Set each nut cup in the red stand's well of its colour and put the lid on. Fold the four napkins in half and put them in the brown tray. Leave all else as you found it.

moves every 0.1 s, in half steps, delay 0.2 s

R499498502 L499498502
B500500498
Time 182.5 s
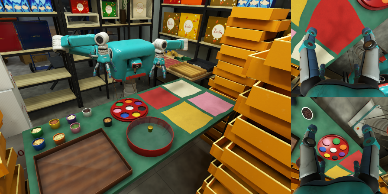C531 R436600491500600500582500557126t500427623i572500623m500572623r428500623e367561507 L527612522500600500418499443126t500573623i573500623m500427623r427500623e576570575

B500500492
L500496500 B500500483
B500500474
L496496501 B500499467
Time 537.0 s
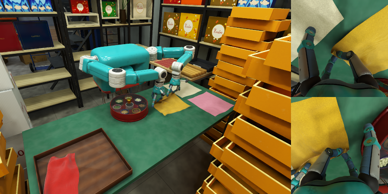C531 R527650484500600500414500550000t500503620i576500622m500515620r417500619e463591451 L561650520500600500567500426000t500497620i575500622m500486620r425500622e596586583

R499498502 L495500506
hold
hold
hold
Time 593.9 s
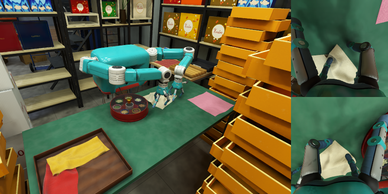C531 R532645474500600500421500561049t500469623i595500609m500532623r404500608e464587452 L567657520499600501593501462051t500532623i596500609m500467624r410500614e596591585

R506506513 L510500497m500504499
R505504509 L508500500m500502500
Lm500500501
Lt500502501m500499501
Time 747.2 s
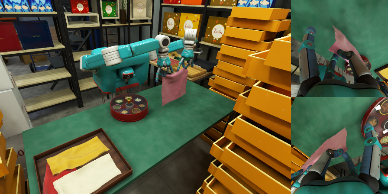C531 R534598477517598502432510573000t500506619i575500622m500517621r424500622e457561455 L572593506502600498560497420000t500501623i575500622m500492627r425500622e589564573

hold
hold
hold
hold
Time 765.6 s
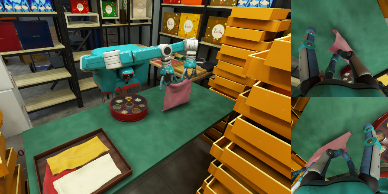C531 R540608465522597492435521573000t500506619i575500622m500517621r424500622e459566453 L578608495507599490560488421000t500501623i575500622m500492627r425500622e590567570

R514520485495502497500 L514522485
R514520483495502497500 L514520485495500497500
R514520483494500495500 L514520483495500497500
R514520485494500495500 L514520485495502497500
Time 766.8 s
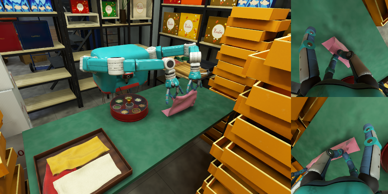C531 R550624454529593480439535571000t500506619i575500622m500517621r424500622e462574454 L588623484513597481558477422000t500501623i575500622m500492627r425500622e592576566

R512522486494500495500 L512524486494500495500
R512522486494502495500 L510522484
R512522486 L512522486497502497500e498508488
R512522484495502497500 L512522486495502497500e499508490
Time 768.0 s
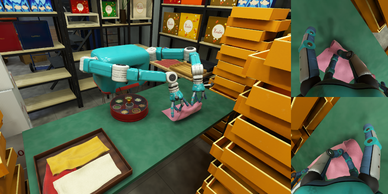C531 R558640443536588469443547568000t500506619i575500622m500517621r424500622e467585456 L597640473519594473555467423000t500500623i575500622m500492627r425500622e592584560

R505508496 L503508497498500499500
R503504497 L501504498
hold
hold
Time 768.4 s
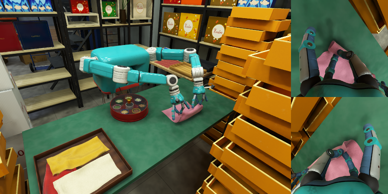C531 R559644441537587467445549568000t500506619i575500622m500517621r424500622e468588458 L598643471520594471554465423000t500500623i575500622m500492627r425500622e591586559

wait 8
R495496506 L497498505
R493496511502500501500 L495498510502500501500
R489496514503500503500 L490496516505500503500
R487496519506500505500 L487496521506500505500
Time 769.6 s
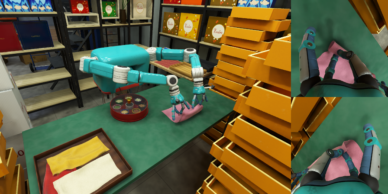C531 R559644441537587467445549568000t500506619i575500622m500517621r424500622e468588458 L598644471520594471554465424000t500500623i575500622m500492627r425500622e591586559

R485498521506500507500 L486496523507500504500
R484498524507500508500 L486498523508500506500
R484498524507500508500 L484498524508500506500
R484498522508500506500 L484498524507500504500
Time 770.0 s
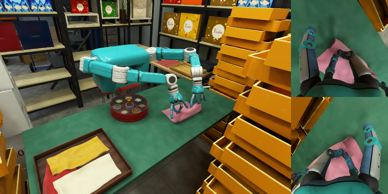C531 R557644445534589471443544570000t500506619i575500622m500517621r424500622e467587457 L596644475518595475555470422000t500500623i575500622m500492627r425500622e592585561

R484498522508500506500 L484496524507500504500
R484500522506500507500 L485496521508500506500
R484500524506500507500 L485498521508500506500
R484500522509500508500 L484500522508502506500
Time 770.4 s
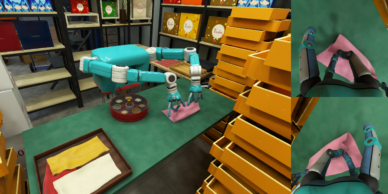C531 R553644450529593476441537572000t500506619i575500622m500517621r424500622e466586456 L592644480514597481556476421000t500501623i575500622m500492627r425500622e592585562

R484502522509500508500 L484502522508502506500
R484506522507500508500 L486504523507500504500
R484506522506498507500 L486506523507500504500
R484506524508498506500 L485506521508502506500
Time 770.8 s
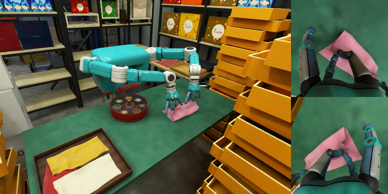C531 R550645454524595481439530574000t500506619i575500622m500517621r424500622e466586455 L589644484509599486556483419000t500501623i575500622m500492627r425500622e593585564

R484508522508500506500 L485506521508502506500
R484508522507500508500 L485506521508502506500
R485506521506500507500 L485506519507502504500
R485506521506500505500 L486506517506502505500
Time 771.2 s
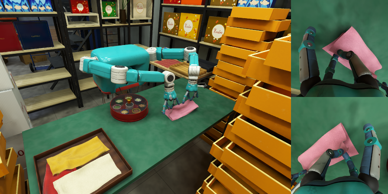C531 R547647459520597487437523575000t500506619i575500622m500517621r424500622e465587455 L586646489506599492556490418000t500501623i575500622m500492627r425500622e593585565

R488506516505500503500 L490506516505502503500
R491504513505500503500 L493504512503502503500
R492502509 L494502508
R495500506 L495500506502500501500
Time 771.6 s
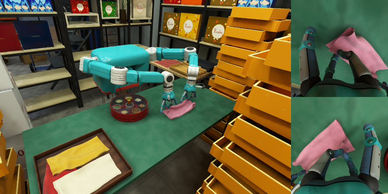C531 R544649463516598491437517575000t500506619i575500622m500517621r424500622e465588454 L584648492503600496555495417000t500501623i575500622m500492627r425500622e593586566

R497498503
R499498502
hold
hold
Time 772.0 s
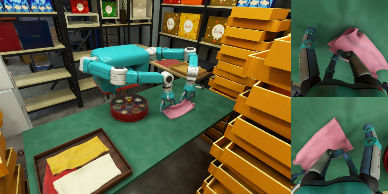C531 R543650464515599492437516576000t500506619i575500622m500517621r424500622e465588454 L583649494501600498555497416000t500501623i575500622m500492627r425500622e593586566

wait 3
R499498502 L497498503
R497500505501500502500 L497500505
R495504506503500503500 L498502507
R494504508503498503500 L496504507
R494506508503498503500 L494506508
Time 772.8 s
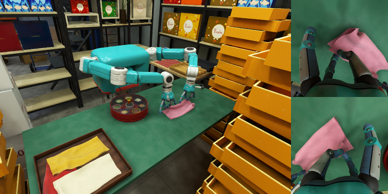C531 R543650465514599493436515576000t500506619i575500622m500517621r424500622e465589454 L582649494501600498555497416000t500501623i575500622m500492627r425500622e594586566

R494506508503498503500 L495506510502500501500
R494506508504500505500 L497506509
R492506509502500506500 L497506509
R492506509501500504500 L495508510
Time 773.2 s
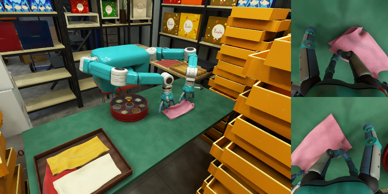C531 R542652466512599495435511575000t500506619i575500622m500517621r424500622e465590454 L582651495501600499555498416000t500501623i575500622m500492627r425500622e594587567

R494506508503498503500 L495506510501500502500
R495506506503498503500 L496504507
R495504506503500503500 L495502506
L497502505502500499500
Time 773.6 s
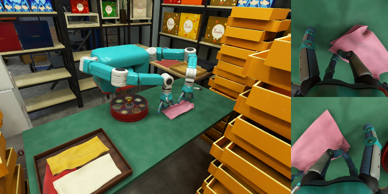C531 R540654468508600497434507575000t500506619i575500622m500517621r424500622e466591455 L581653497500600499555499416000t500501623i575500622m500492627r425500622e594587568

R497498503 L497500503
hold
hold
hold
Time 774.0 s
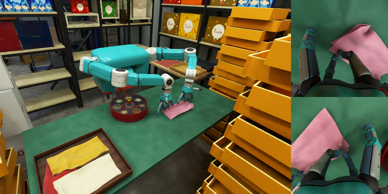C531 R540655468507600499434506575000t500506619i575500622m500517621r424500622e466592455 L580654498500600500555500416000t500501623i575500622m500492627r425500622e594588568

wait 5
Lt500487489i508500496m500529480r492500496
Lt500509500i513500492m500493501r485500491
Li513500492r485500491
Lt500511501i512500492m500493501r487500490
R499498502 Lt500509501i511500491m500493500r490500492
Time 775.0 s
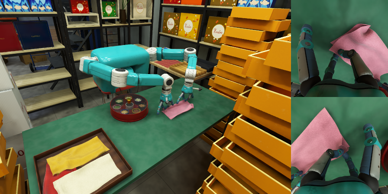C531 R540655468507600498434506575000t500506619i575500622m500517621r424500622e466592455 L580654498500600500555500416000t500504622i584500618m500491627r415500617e594588568

Lm500493500
Lm500493500
Lm500493499r499500499
Lm500493499
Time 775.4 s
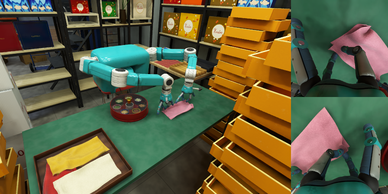C531 R540655468507600498434506575000t500506619i575500622m500517621r424500622e466592455 L580654498500600500555500416019t500515623i595500609m500482628r404500608e594588568

Lm500493499
Lm500493499
Lm500492499
Rt500509492i507500497m500485493r494500496 Lm500490500
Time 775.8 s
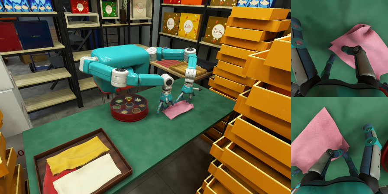C531 R540655468507600498434506575000t500506619i575500622m500517621r424500622e466592455 L580654498500600500555500416027t500515623i596500608m500475626r403500608e594588568

Rt500491501i515500491m500512503r487500492 Lm500489500
Rt500491500m500515504r485500491 Lm500489500
Rt500489502i511500492m500516504r485500490 Lm500489499
Rt500485505i510500492m500515503r489500492 Lm500489499
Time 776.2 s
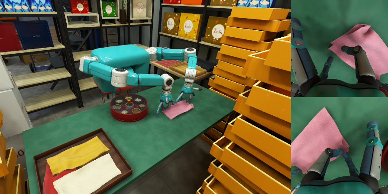C531 R540655469507600498434506575004t500503618i585500617m500520622r416500617e466592455 L580654498500600500555500416038t500515623i596500608m500464626r403500607e594588568

Rt500488504m500514501 Lm500489498
Rm500513500 Lm500489498
R501496502m500511499 Lm500491498
Rm500511498r495500495
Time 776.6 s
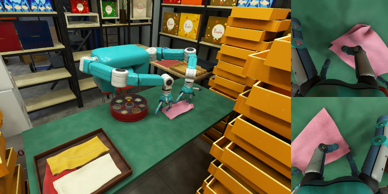C531 R540655468507600498434506575039t500487623i595500609m500539626r408500612e466592455 L580654498500600500555500416051t500515623i596500608m500451625r404500608e594588568

Rm500511498 L499498502500500500500
Rm500509498
R499496502500500500500
hold
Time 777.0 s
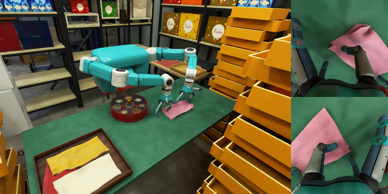C531 R540655468507600498434506575053t500485623i596500608m500552624r408500612e466592455 L580654498499600500555500416058t500515623i596500608m500444623r404500608e594588569

Rm500507500
Rm500509499
Rm500516496
Rm500516495
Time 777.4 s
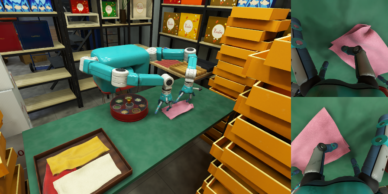C531 R540655468507600498434506575060t500485623i596500608m500559623r408500612e466592455 L580654498500600500555500416058t500515623i596500608m500444623r404500608e594588569

R500496500m500516494
Rm500515493
Rm500512494
Rm500509496
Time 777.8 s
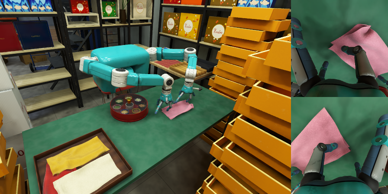C531 R540655468507600498434506575078t500485623i596500608m500577618r408500612e466592455 L580654498500600500555500416058t500515623i596500608m500444623r404500608e594588569

Rm500506497
Rm500505497
Rm500505497
Rm500505497
Rm500505497
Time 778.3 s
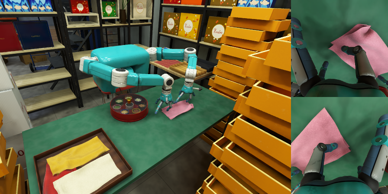C531 R540655468507600498434506575090t500485623i596500608m500590612r408500612e466592455 L580654498500600500555500416058t500515623i596500608m500444623r404500608e594588569

Rm500504497
R499494498m500504497 L499496498
R498492494 L503494495502500501500
R499490490500498500500m500503498 L506490492505502503500
R500488485 L508488491507502504500
R501486481r495500495 L510488491508502506500
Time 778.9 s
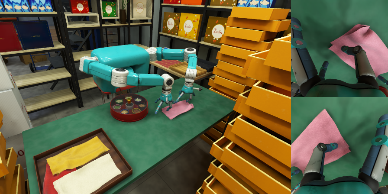C531 R540655468507600498434506575097t500485623i596500608m500596608r408500612e466592455 L581654497499600501555501416058t500515623i596500608m500444623r403500608e594588568

R501488481498498501500r495500495 L509490487508502506500
R505492482r495500495 L507492488508502506500
R507498481501500502500r495500495 L505496490508502506500
R509504483r495500495 L505500490508502506500
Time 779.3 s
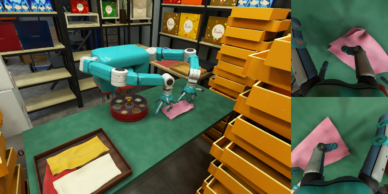C531 R540653464506600498433506574099t500485623i596500608m500598606r406500611e465591454 L583652495495600506553508416058t500515623i596500608m500444623r403500608e593588564

R509510487r495500495 L503506491507502504500
R506514492r495500495 L502512493505502503500
R503518497r495500495 L501518498
R501516502r496500496 L502518499
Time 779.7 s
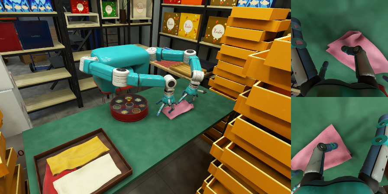C531 R542654460505600499433505574099t500485623i596500608m500598607r404500609e467592456 L584653493491599512551515416058t500515623i596500608m500444623r403500608e591590558

R501512502 L500516500500500500500
R500508500r499500499 L498510501
R498504501 L498504501
R498500501 L499504502
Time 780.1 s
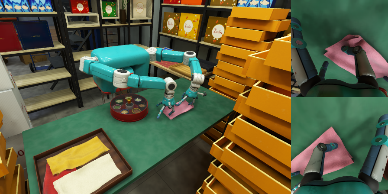C531 R542658460505600498433505574099t500485623i596500608m500598607r400500605e468595457 L584657492490599514551517416058t500515623i596500608m500444623r403500608e591592557

hold
R500500500 L501502502
R501500498 L502502499
R503500495 L504502499
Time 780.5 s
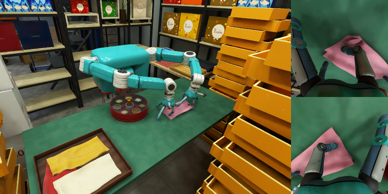C531 R542658459506600498433505574099t500486623i596500608m500598607r400500605e468595457 L584657492490599513551516415056t500514622i596500608m500444623r403500608e591592557

R504500493 L507502496
R505498490499500498500 L509500495
R507498489 L510500493
R507498489 L510500493
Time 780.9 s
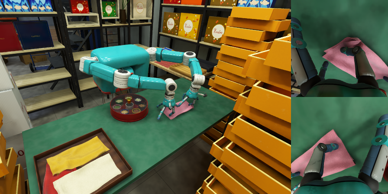C531 R543659458506600498433505574097t500487622i596500608m500598607r400500605e468595458 L585657491490599514551517416054t500511621i596500608m500444623r403500608e591592556

R508498491 L510500493
R507498489499500498500 L510500493
R507498489 L508500493
R505498490 L508500493
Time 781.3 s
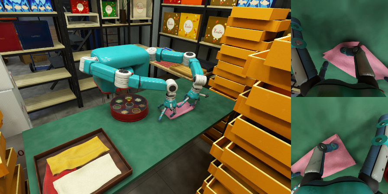C531 R545659456506600498433506574097t500487622i596500608m500598607r400500605e470596460 L587658489490599514551517416054t500511621i596500608m500444623r403500608e590593554

R505498494 L507500496
R505498496 L505498496
R503498497 L504498499
hold
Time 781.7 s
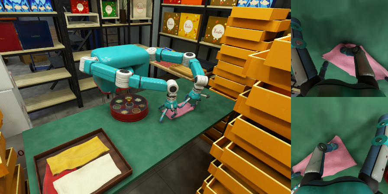C531 R546659454507600498433506574097t500487622i596500608m500598607r400500605e471596461 L589658488490599514551517416054t500511621i596500608m500444623r403500608e589593553

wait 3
R500498500499500498500
R500500500
hold
hold
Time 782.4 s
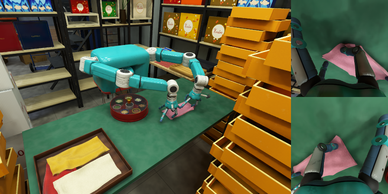C531 R546659454508600498433507574098t500486623i596500608m500598607r400500605e471596462 L589657488490599514551517415054t500511621i596500608m500444623r403500608e589593552

R496488501498496501500 L501496502
R494476502498494499500 L501492502498500499500
R493464504498490499500 L502484501497500497500
R492460507498486499500 L501478504494500495500
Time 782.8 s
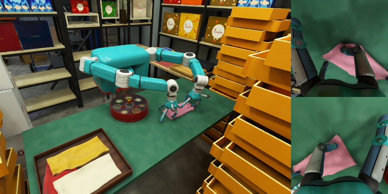C531 R546658453508600497432508573099t500486623i596500608m500598607r400500605e470596461 L589657488490599513551517415055t500512622i596500608m500444623r403500608e589593553

R493470506498480499500 L499476504494500495500
R495486506498476501500 L500476506494500495500e505478515
R497492505496474501500 L497478509494500495500
R497494505496474501500 L493480512493500496500
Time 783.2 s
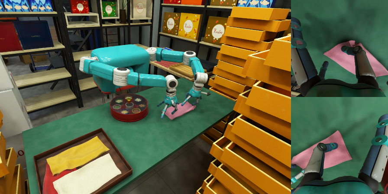C531 R545651454510599496424510564099t500485623i596500608m500598607r400500605e468591457 L590653488493599510551512415058t500515623i596500608m500444623r403500608e590591555

R499494502498484501500 L495488510
hold
hold
R499498502
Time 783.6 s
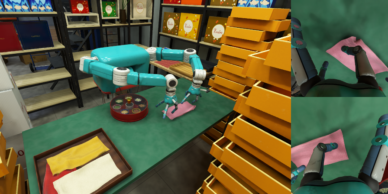C531 R545651455509599496415510552099t500485623i596500608m500598607r400500605e468591457 L589650490496600506552507415058t500515623i596500608m500444623r403500608e592587559

R499498502500498500500t500489501m500476515r504500503
R499496502498490501500t500480500m500463517 L495496506498500499500
R497494505496480501500 L493494511
R496492507496474501500m500479504 L495492510497500497500
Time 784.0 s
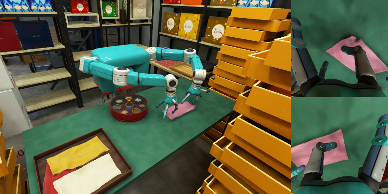C531 R545651455509599496414510551094t500479624i596500608m500587615r403500607e468591457 L589650490496600506551507415058t500515623i596500608m500444623r403500608e592587559

R495494506496472501500m500486501 L496494507
R497494505496474501500m500488500
R497494505496474501500m500488500
R497494505498474501500m500488500r499500500
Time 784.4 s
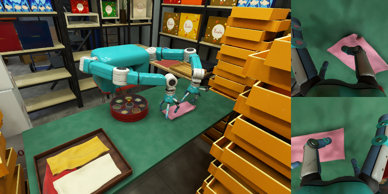C531 R544650456509599495406510533077t500466623i596500608m500557623r404500608e467590457 L588650491497600504551505414058t500515623i596500608m500444623r403500608e592587561

R498496507498474501500m500488500
R498496507496474501500m500488500
R498496507496474501500t500503499i500500501m500496499r501500501
R497496505496474501500t500512497i498500502m500484497r503500502
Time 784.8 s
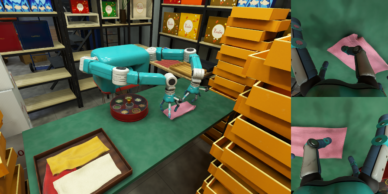C531 R544649457510599495402510514063t500465623i596500608m500543623r403500608e467590456 L588650491497600504551505414058t500515623i596500608m500444623r403500608e592587562

R498498507497474503500t500501500i500500501m500498500r501500500
R500498506497474503500t500506498i497500502m500486497r502500502
R499498504497474503500t500493501i500500499m500502501r498500499
R499498502497474503500t500494501i501500499m500503501
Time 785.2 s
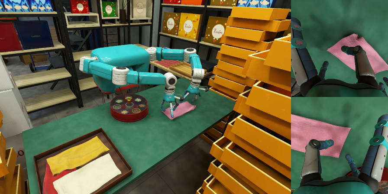C531 R544649458509599494401509494048t500471622i597500608m500533622r405500609e467589456 L588650491497600504551505414058t500515623i596500608m500444623r403500608e592587561

R499500504497474503500i502500498
R499500504498474501500
R499500502498474501500i503500497
R499498502497474503500i502500498
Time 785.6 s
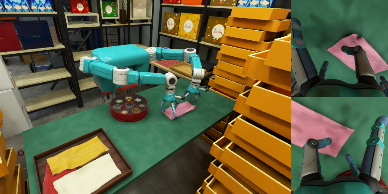C531 R544650459508599494403507475054t500466623i593500611m500534623r404500609e468590457 L588650491497600504551505414058t500515623i596500608m500444623r403500608e592587561

R499498504497474503500i502500498
R499500504497474503500
R499500502497474503500i504500496
R501500504496478501500
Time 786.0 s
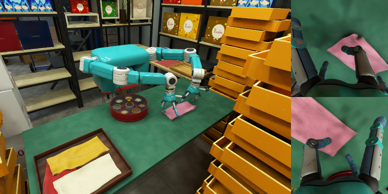C531 R544650459508599494410505456055t500465623i592500612m500534623r404500609e468590457 L588650491497600504551505414058t500515623i596500608m500444623r403500608e592587561

R501498504498482501500
R499498502498488501500
R499498502500492500500
R498498501500496500500
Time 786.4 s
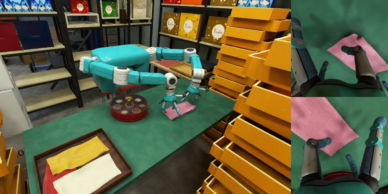C531 R544650459508599493418503443055t500465623i592500612m500534623r404500609e468590458 L588650491497600504551505414058t500515623i596500608m500444623r403500608e592587561

hold
hold
hold
R501500502 L501496498501500502500
R501504504 L502496493502500501500
